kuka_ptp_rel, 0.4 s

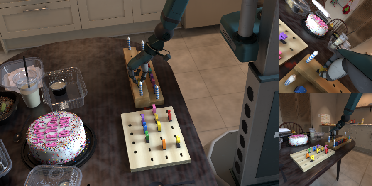R joints -90 47 110 -14 0, 47 559 81, 0 0 -100, 0 100 0, 0, tips 15 36 125, 16 58 126, 6 43 72. Torso joints 664. Base. Camera -1167 701 1016, 77 -9 -63, -16 -99 -6

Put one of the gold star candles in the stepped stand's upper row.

GRIP(2.8)
SET_thumb({thumb_x -0.2, thumb_y -6.1, thumb_z 0.7})
SET_index({index_x -0.5, index_y 5.9, index_z 0.9})
